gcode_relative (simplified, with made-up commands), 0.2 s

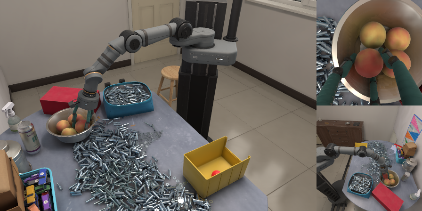R 546 -550 56, 14 -28 -95, 18 -94 30, 71. Base. Camera 1433 13 866, -81 -15 -57, -19 98 1

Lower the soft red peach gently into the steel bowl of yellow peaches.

G91 G1 X-0.5 Y0.3 Z-0.4 A0.0 B0.0 C0.0 S69.7
